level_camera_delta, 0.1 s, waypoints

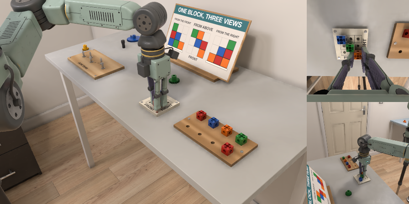R -24 438 674, 0 100 0, 61 0 -79, 19. Camera 475, -4 55 84, 100 8 0

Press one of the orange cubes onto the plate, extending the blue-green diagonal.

R500513500500500500481
